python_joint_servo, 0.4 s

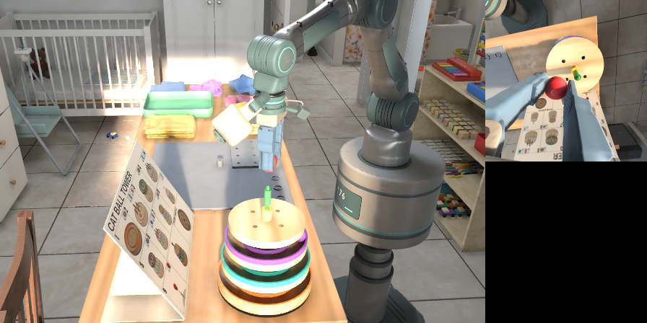R joints -25 29 76 -1 76 69, 580 249 328, 0 -1 -100, 70 71 -1, 33. Torso joints 170. Base. Camera 977 1077 823, -33 -82 -47, -93 37 1
arm.servo_j([-0.431, 0.501, 1.320, -0.012, 1.327, 1.210])
arm.gripper.move(0.033)
torso.move(0.170)
base.move(0.000, 0.000, 0.000)

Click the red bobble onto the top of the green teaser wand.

arm.servo_j([-0.469, 0.592, 1.200, -0.008, 1.350, 1.246])
arm.gripper.move(0.023)
